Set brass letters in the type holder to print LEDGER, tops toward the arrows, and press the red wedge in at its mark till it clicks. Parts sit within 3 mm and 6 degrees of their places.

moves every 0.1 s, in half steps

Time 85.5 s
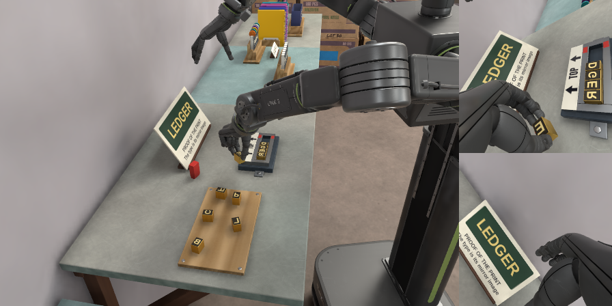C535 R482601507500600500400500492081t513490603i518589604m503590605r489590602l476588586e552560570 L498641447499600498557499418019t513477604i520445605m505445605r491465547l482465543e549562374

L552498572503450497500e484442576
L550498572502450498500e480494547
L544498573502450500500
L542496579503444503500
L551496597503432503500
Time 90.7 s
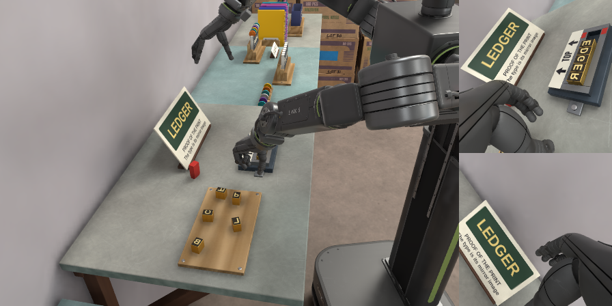C535 R482601507500600500400500492081t513490603i518589604m503590605r489590602l476588586e552560570 L505647434501600499567499426032t513483605i520438606m506439605r492466555l482468549e555564365

L461506375501556504500r500500501
L462510361502562502500
L464510353502566500500
L466510354502566500500
L475506380504556501500
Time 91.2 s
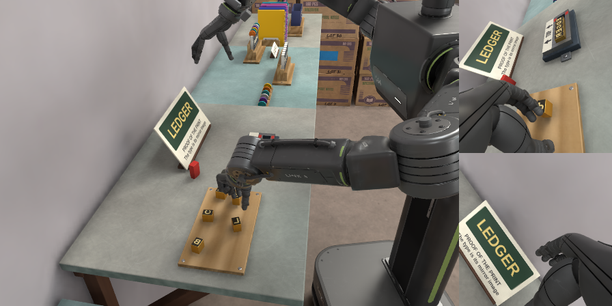C535 R482601507500600500400500492081t513490603i518589604m503590605r489590602l476588586e552560570 L496649406501600499533499406032t513483605i520438606m506439605r492466555l482468550e564581352

L482504412504542501500
L490502449502526502500e489514506
L495500476500514502500
hold
hold
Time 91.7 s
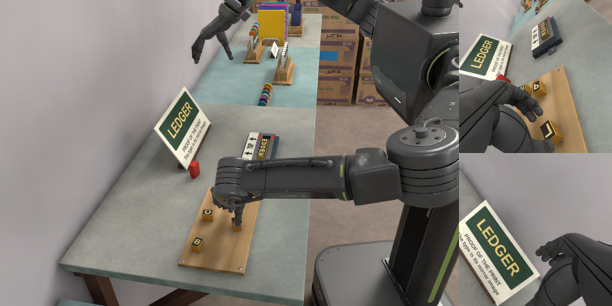C535 R482601507500600500400500492081t513490603i518589604m503590605r489590602l476588586e552559570 L494649397500600501518501402032t513483605i520438606m506439605r492466555l482468550e564585352

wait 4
L503498503
hold
hold
L502498502
hold
hold
L502510500
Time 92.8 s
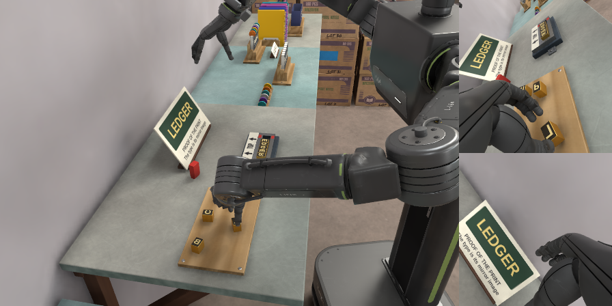C535 R482601507500600500400500492081t513490603i518589604m503590605r489590602l476588586e552559570 L494649398500600500518500402032t513483605i520438606m506439605r492466555l482468550e564585353

L504520499
L504524499
L502522498t500497500i500504500m499503500
L502514500t500494500i500506500m499506500
L502508502i500506500
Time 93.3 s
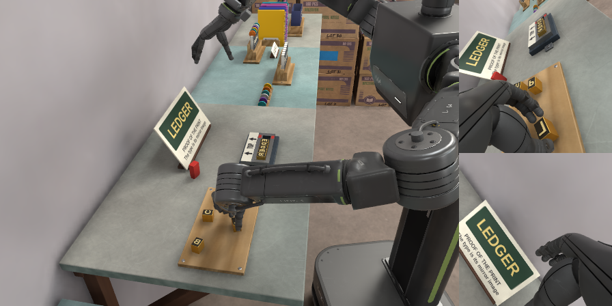C535 R482601507500600500400500492081t513490603i518589604m503590605r489590602l476588586e552559570 L494653398500600500518500402027t513481605i520441606m505441606r492466555l482468550e563587353

Lt500495500i500506500m500506500
Lt500495500i500506500m500506500
Lt500498499i500502499m500501499
Lt500493498i500503499m500502499r500500499l500499500
Lt501487496i499505498m500504497r500500497l500499498
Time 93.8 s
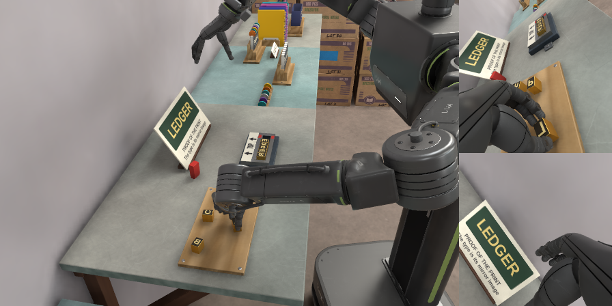C535 R482601507500600500400500492081t513490603i518589604m503590605r489590602l476588586e552559570 L494654398500600500518500402021t513479605i520445605m505445605r492466555l482468550e563587353

Lt501485496i499506498m500506497l501500498
Ll501500498
Li499507498m500507498r500500498l501500498
L502492500r500500498
L502482500r500500498l500500498
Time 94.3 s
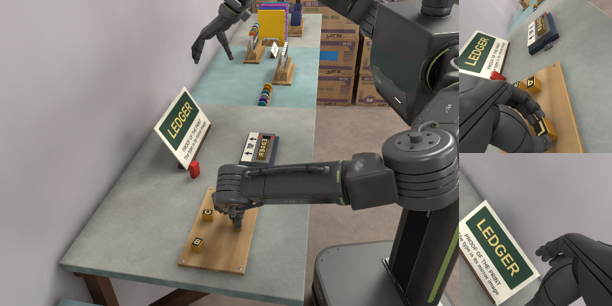C535 R482601507500600500400500492081t513490603i518589604m503590605r489590602l476588586e552559570 L494654398500600500518500402019t513477604i520445605m505445605r492466552l483467547e563587353

L503464503
L505442507500498500500t502486496r500500498l500500498
L509434526500490500500e507464495
L517438555500478500500
L527456594500462500500r500499498l500499499
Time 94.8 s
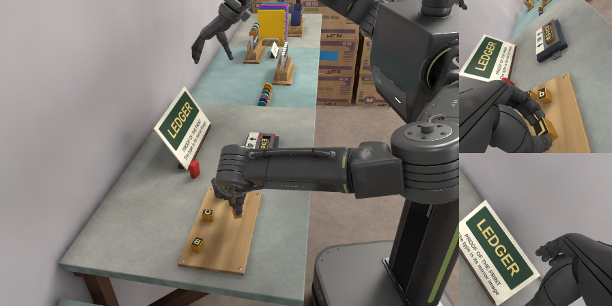C535 R482601507500600500400500492081t513490603i518589604m503590605r489590602l476588586e552559570 L495645400500600500521500402019t513477604i520445605m506445605r492466549l482467544e565582352

L537474633498448500500e491446512
L543488654500440500500e472424535
L546494659502438500500e454406560
L547496653502440500500e446418572
L549498654502440498500r499499499l500499499e437462576
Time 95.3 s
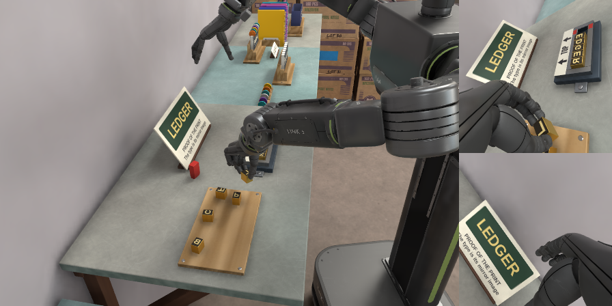C535 R482601507500600500400500492081t513490603i518589604m503590605r489590602l476588586e552559570 L502642429500600498558498418019t513477604i520445605m506445605r492465548l482466544e560568359

L550498658504438499500e427502585
L548496668505432503500
L546494678505428505500
L544492677505428505500e410526665
L545494671505430505500e424514684
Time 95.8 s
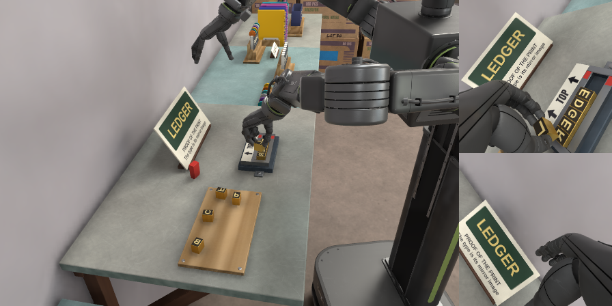C535 R482601507500600500400500492081t513490603i518589604m503590605r489590602l476588586e552559570 L511642458501600498585498447019t513477604i520445605m506445605r491465547l482465543e543570381

L540500639503442503500e449504671
L531510603503458503500
L522522560502474502500
L513532527
L506532509
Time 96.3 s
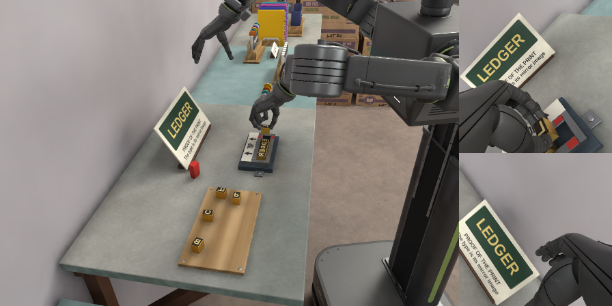C535 R482601508500600500400500492081t513490603i518589604m503590605r489590602l476588586e552560570 L517644482500600500597500477019t513477604i520445605m506445605r491465547l482465543e536572406

L502528500
L502518498
hold
L502502498
hold
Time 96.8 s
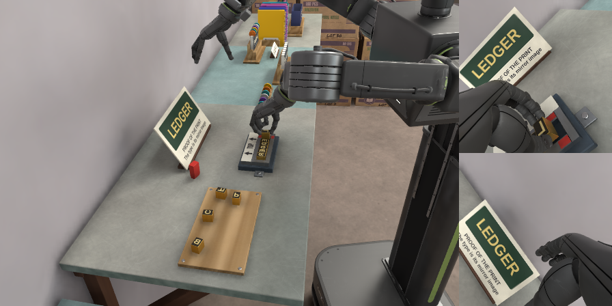C535 R482601508500600500400500492081t513490603i518589604m503590605r489590602l476588586e552560570 L517648483500600500598500479019t513477604i520445605m506445605r491465547l482465543e535575407

hold
hold
hold
L503498497
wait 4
L501500496
L501502494500502500500
L499506494500504500500
L502510492
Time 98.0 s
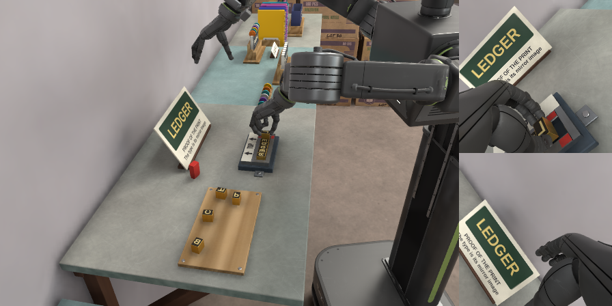C535 R482601508500600500400500492081t513490603i518589604m503590605r489590602l476588586e552560570 L517649482500600500598500478019t513477604i520445605m506445605r491465547l482465543e535575407

L501512494
L501512494
L501512494
L502510492
L502508492
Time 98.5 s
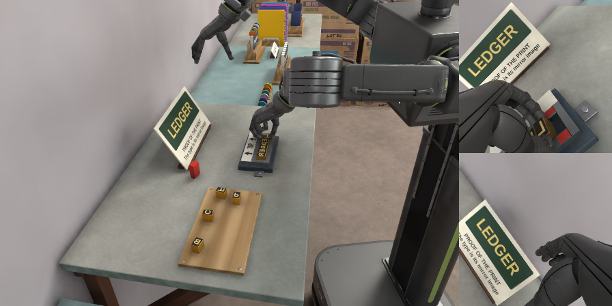C535 R482601508500600500400500492081t513490603i518589604m503590605r489590602l476588586e552560570 L517652481500600500597500477019t513477604i520445605m506445605r491465547l482465543e535577406

hold
L501502496
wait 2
Lt500491498i500505499m499504498
L503496497t500498500i500501500m500501500
L503488497t500501500i500499500m500499500e502486502
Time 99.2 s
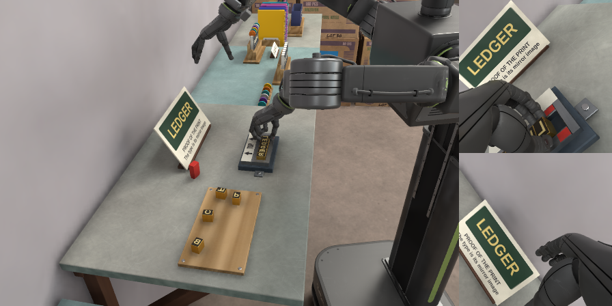C535 R482601508500600500400500492081t513490603i518589604m503590605r489590602l476588586e552560570 L517652480500600500597500477020t514478604i520445606m505445605r491465547l482465543e535577405

L501478496t500501500i500498500m500498500
L499460496t500502500i500498500m500498500
L491450492500502500500t500502500i500497500m500497500
L466456476500508500500i500497500m500496500r500501502l500500501
L437470458500514498500t499502500r500501505l500502505
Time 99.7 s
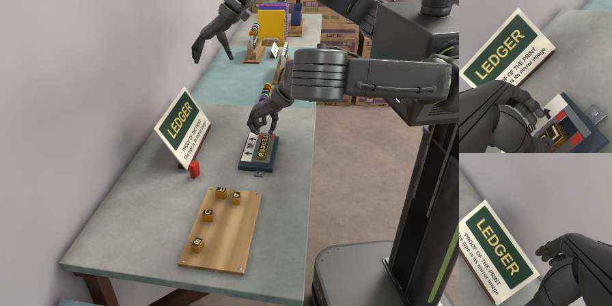C535 R482601508500600500400500492081t513490603i518589604m503590605r489590602l476588586e552559570 L515646479500600500597500476027t514481605i520441606m505442605r491465547l482465543e536572403

L399488435500520498500t499501500l500501504e515492432
L369498417502526500500l501502503e518498426
L349506402502530500500r500500502l501501502
L342508399502532502500l501501502
L346510399502530502500r500500502
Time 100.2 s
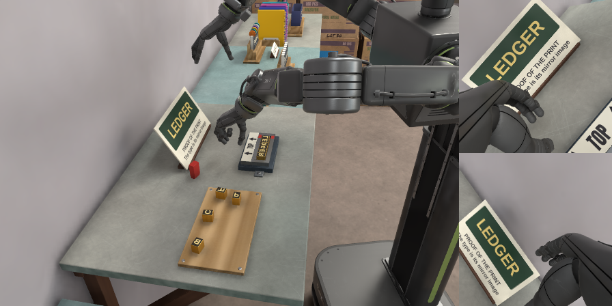C535 R482601507500600500400500492081t513490603i518589604m503590605r489590602l476588586e552560570 L490645464502600500591498459029t513482605i520440606m505440605r491466553l482467548e539572390

L357508406502528502500l500500502
L385506424501522504500r500500502
L418504446501516504500
L454502468e494522507
hold
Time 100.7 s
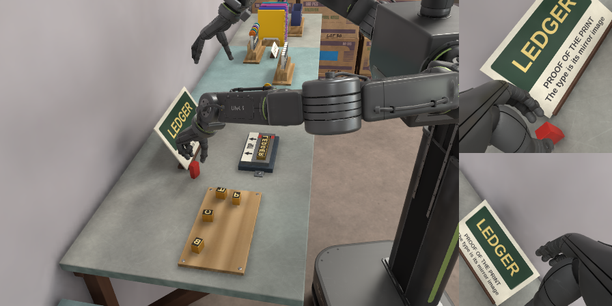C535 R482601507500600500400500492081t513490603i518589604m503590605r489590602l476588586e552560570 L469646451501600500585499447029t513482605i520440606m505440605r491466555l482467550e539579388

hold
hold
hold
hold
L504510501t500498500i500501500m500502500
L503522503
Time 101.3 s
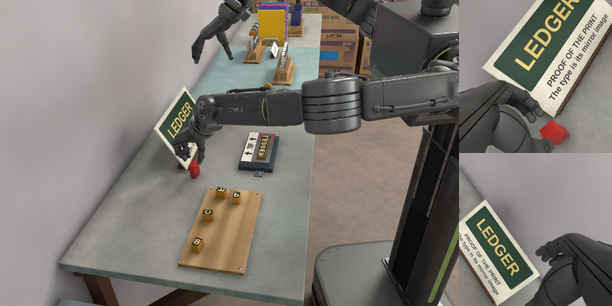C535 R482601507500600500400500492081t513490603i518589604m503590605r489590602l476588586e552559570 L467647450500600500584500446029t513481605i520440606m505440605r491466555l482467550e539579388

L503528503
L504526501t500497500i500503500m500503500
L502518500t500495500i500506500m500505500
L502510498m500505500
Lt500495500i500506500m500505500
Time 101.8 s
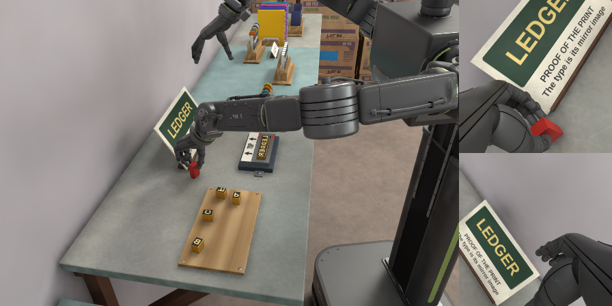C535 R482601507500600500400500492081t513490603i518589604m503590605r489590602l476588586e552559570 L467651450500600500584500446020t513477605i520445606m505444605r491466555l482467550e538582389

Lt500495500i500506500m500505500
Lt500495500i500506500m500505500
Lt500499500i499502500m500501500
Lt500493498i499503499m500502499
Lt501488496i498505498m500504498r500500498l501499498
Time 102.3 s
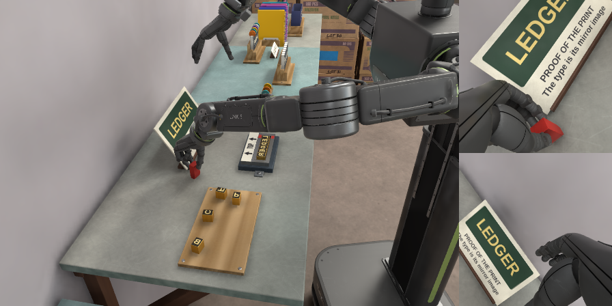C535 R482601507500600500400500492081t513490603i518589604m503590605r489590602l476588586e552559570 L467652450500600500584500446014t513475605i520449606m505449606r491466555l482467550e538582389

Lt501484495i499507497m500506497
Lt501486495r500500498
Lt501485495i499509497m499508497r500500498l500500498
Lr500500498
Lr500500498l500500498
hold
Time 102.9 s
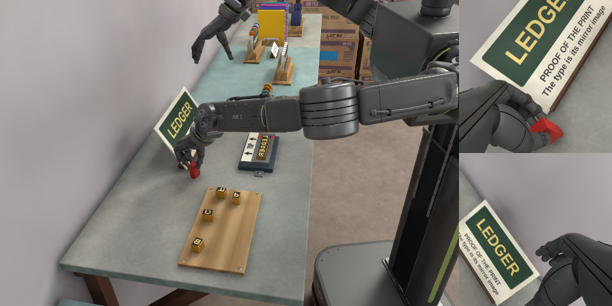C535 R482601507500600500400500492081t513490603i518589604m503590605r489590602l476588586e552559570 L467652450500600500584500446011t512473605i521450606m505449606r491466551l482467546e538582389

Lt502485495r500500498l500499498
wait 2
L502486500r500499498l500499498
L504472501
L506448501500502500500
L513432505500506500500
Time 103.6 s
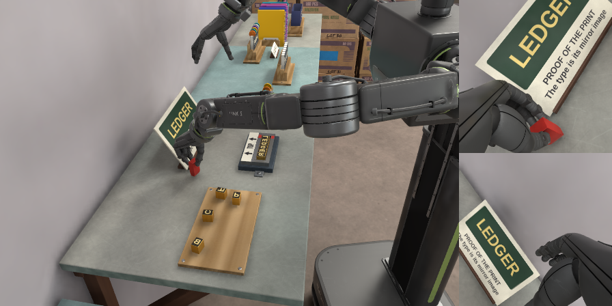C535 R482601507500600500400500492081t513490603i518589604m503590605r489590602l476588586e552559570 L467650450500600500584500446011t513473605i521450606m505449606r492465548l482465543e538581388

L533430519498520502500r500499499e506466489
L558440535495536503500e509466486
L590460558495556505500e510476484
L615478574492572507500e507488487
L631490585494584509500e504500491
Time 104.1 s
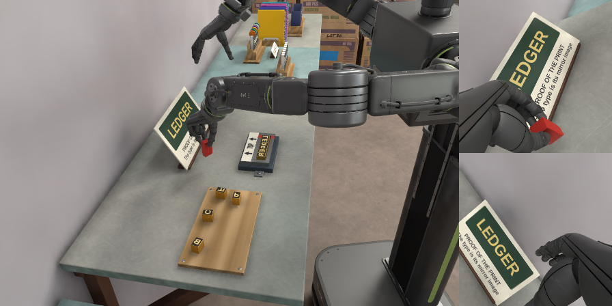C535 R482601507500600500400500492081t513490603i518589604m503590605r489590602l476588586e552559570 L478638458497600497567500426011t513473605i521450606m505449606r492464547l482465543e540574385

L640496589494588509500e497508503
L644498592496590509500e494514511
L644500592497590512500e490520520
L639500587499588512500e489520524
L626500578500580510500
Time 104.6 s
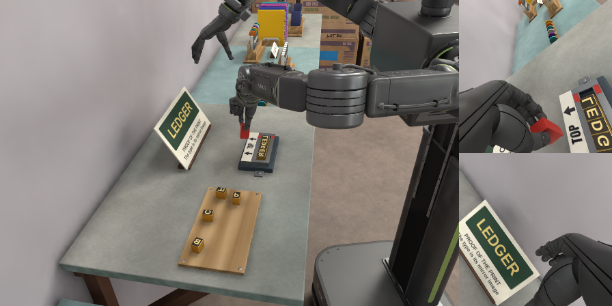C535 R482601507500600500400500492081t513490603i518589604m503590605r489590602l476588586e552560570 L505638476487599498513500401011t513473605i521450606m505449606r492464547l482465543e540575387

L601504563500564508500
L574510545501546504500
L544518526502528502500
L524526511
L509524504
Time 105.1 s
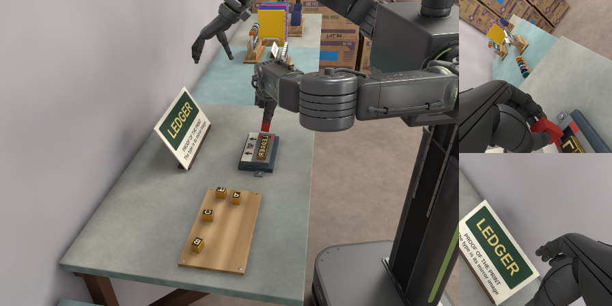C535 R482601508500600500400500492081t513490603i518589604m503590605r489590602l476588586e552560570 L519640485483599503483500402011t513473605i521450606m505449606r492464547l482465543e538579391

L506520501
L504512499
hold
hold
hold
hold
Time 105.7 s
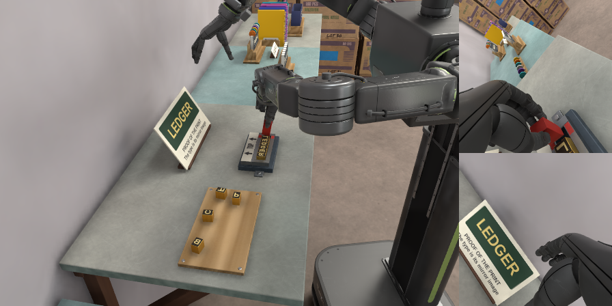C535 R482601508500600500400500492081t513490603i518589604m503590605r489590602l476588586e552560570 L519643485484599503481500402011t513473605i521450606m505449606r492464547l482465543e537581392

L502502498502498502500
L502508498
L502510498
L502512498500498500500
L504508499
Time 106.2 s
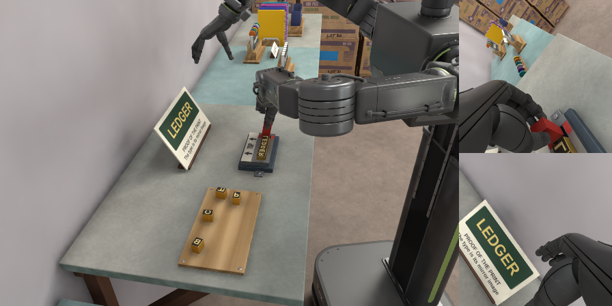C535 R482601508500600500400500492081t513490603i518589604m503590605r489590602l476588586e552560570 L519644485483598503482500402011t513473605i521450606m505449606r492464547l482465543e537582392

L507506497498498498500
L504506499497500493500
L500506498497500487500e496514509
Re497500497 L494506501497500483500
L492506500498500481500e495522513
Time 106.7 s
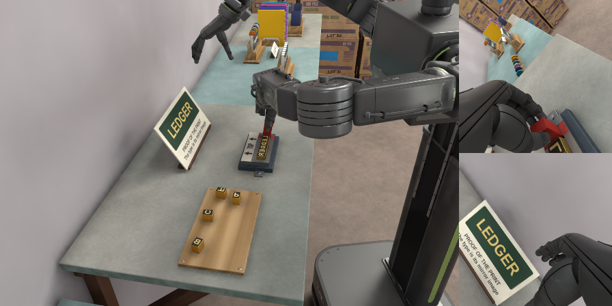C535 R482601507500600500400500492081t513490603i518589604m503590605r489590602l476588586e552559570 L519646485488599502483500402011t513473605i521450606m505449606r492464547l482465543e537583393

L492510500498500481500e497526512
L492506500497500483500e497520512
L496504499499500487500e498516510
hold
hold
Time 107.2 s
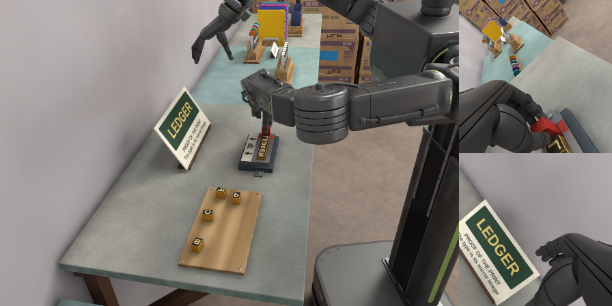C535 R482601508500600500400500492081t513490603i518589604m503590605r489590602l476588586e552559570 L518647486499600500483500402011t513473605i521450606m505449606r492464547l482465543e536587395

Lt503486495i498509497m500508496
hold
hold
Lt503474490i497514495m499512494
L502500498500504500500t505462479i496521491m498518490r500500501
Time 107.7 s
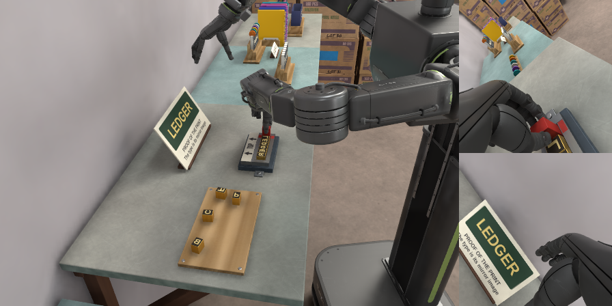C535 R482601508500600500400500492081t513490603i518589604m503590605r489590602l476588586e552559570 L518648486499600500483500402011t514474604i520450606m506450605r492464547l482465543e536587395

L502504498t506457473i495523488m498521487
L502508498500504500500i496524487r499500500
L502512498r500500499
L503514497i495523488
L501518496
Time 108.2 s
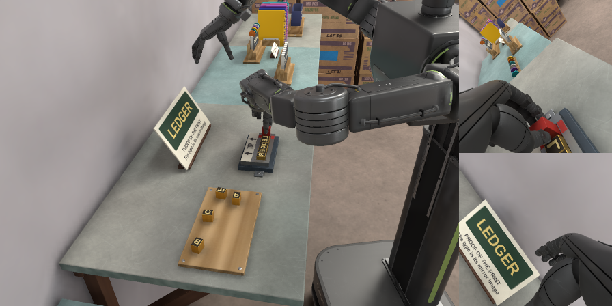C535 R482601507500600500400500492081t513490603i518589604m503590605r489590602l476588586e552559570 L518648486499600500481500402009t513472604i520451606m506450605r492464547l482465543e536588395

L501522496
L501524496
hold
hold
hold
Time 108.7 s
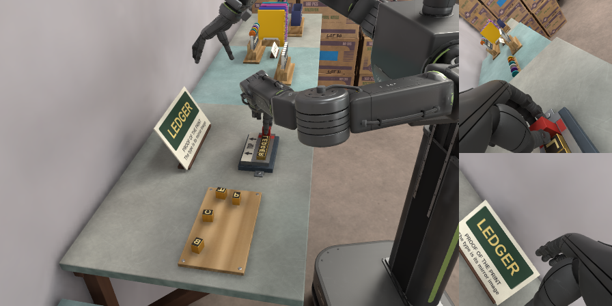C535 R482601507500600500400500492081t513490603i518589604m503590605r489590602l476588586e552559570 L518648485499600501481500402009t513472604i520451605m506451604r492464547l482465543e536589395

L500512498
L502502498
L502498498
L502494498
hold
hold
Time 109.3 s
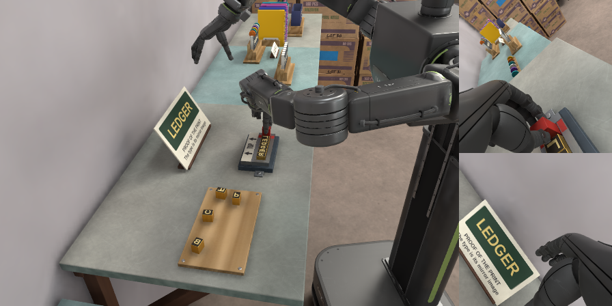C535 R482601508500600500400500492081t513490603i518589604m503590605r489590602l476588586e552560570 L518648485500600500480500402009t513473604i520451606m506450604r492464547l482465543e536588395

hold
hold
L502494498t504466483i496518492m498516492
L502492498t501487496i499506498m499506498
L502480498t500501500i499500500m499500500
L507462497i496498500m498499500e498476498
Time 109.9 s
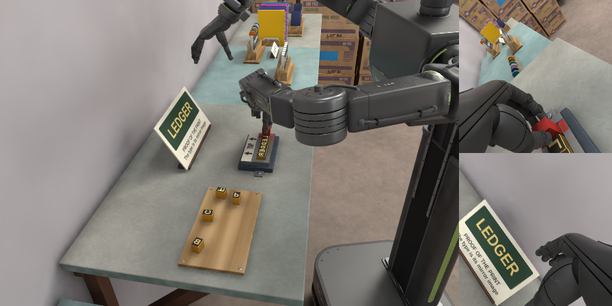C535 R482601508500600500400500492081t513490603i518589604m503590605r489590602l476588586e552559570 L518647486500600500481500402012t514474605i522450606m507450605r492464547l482465543e536588395

L505432497t499501499i499498499m499498499e501462496
L507410497t499501499i499498499m500498499e504448493
L511396498t499506500i500493500m500493500r500500501l500501502
L519392496t499510500i499489500m500488500r500502505l501502503
L528402494t500514500i500485500m499484500l501502505
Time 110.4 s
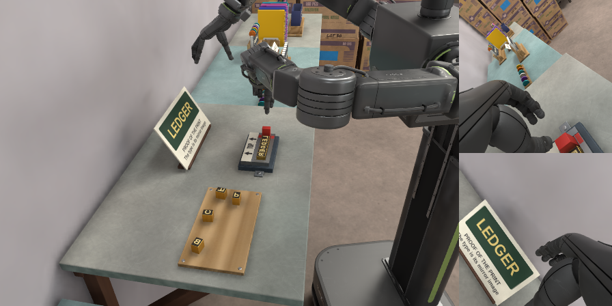C535 R482601508500600500400500492081t513490603i518589604m503590605r489590602l476588586e552560570 L519629485499600500481500402027t513481604i520441605m506441605r492465550l482466545e537578394

L532420493t500516500i500483500m499482500r500501503
L530448492m499488500r500500502l500500503
L524472495500500498500r500500502l500500502
Lm500499500
Lr500500502l500500501
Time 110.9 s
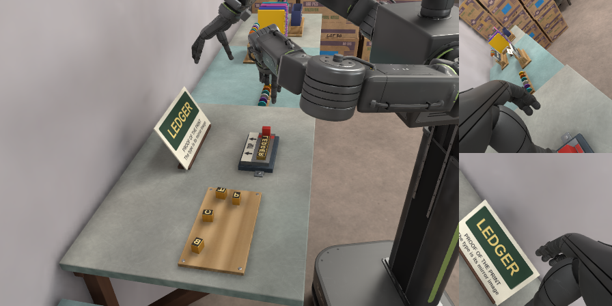C535 R482601508500600500400500492081t513490603i518589604m503590605r489590602l476588586e552560570 L524620484500600500481500402056t513495604i520427605m505426605r492466554l482467549e539573391

Lr500500502l500500501
hold
hold
hold
L502498498
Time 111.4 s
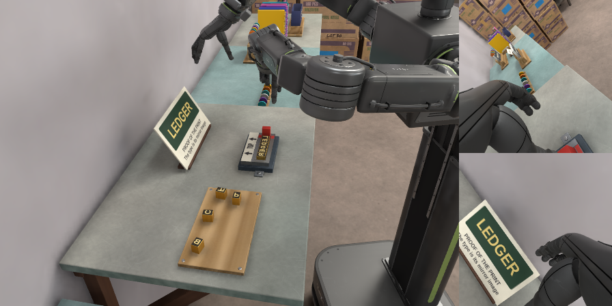C535 R482601508500600500400500492081t513490603i518589604m503590605r489590602l476588586e552560570 L524620484500600500481500402056t513495604i520427605m505427605r492466555l482467550e539573391

hold
hold
hold
hold
hold
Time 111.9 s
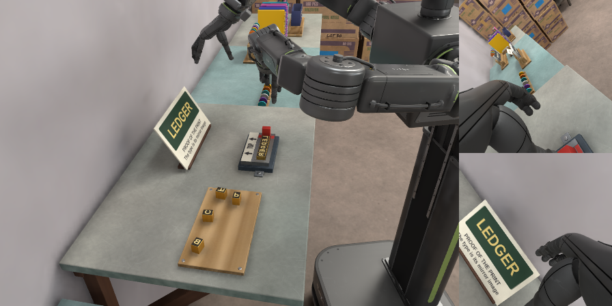C535 R482601508500600500400500492081t513490603i518589604m503590605r489590602l476588586e552560570 L524620484500600500481500402056t513495604i520427605m505427605r492466555l482467550e539573391

done
